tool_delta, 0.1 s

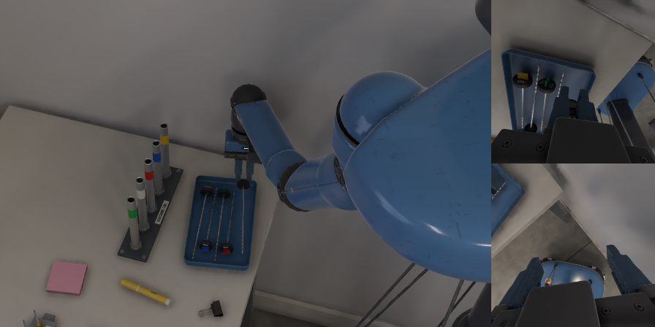R 291 1462 1179, -25 94 24, 69 0 72, 94. L 67 1536 1205, 0 99 -17, 100 0 -3, 15. Camera 1604, 4 78 63, 100 -5 0

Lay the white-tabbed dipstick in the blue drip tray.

R500500500 L500500506500500500485
